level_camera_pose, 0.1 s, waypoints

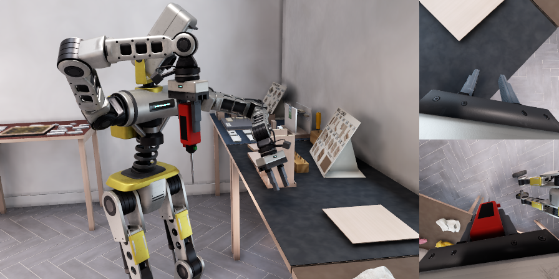R -59 211 954, 1 100 0, -68 1 73, 42. L 246 519 1281, 31 89 -32, -78 4 -63, 44. Base. Camera 1432, -1 25 97, 100 3 0
R485553489501600500432501573042 L561630570531589468422504437044 B500500500

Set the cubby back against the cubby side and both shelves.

R485553489501600500432501573032 L571626564549583473423527443044
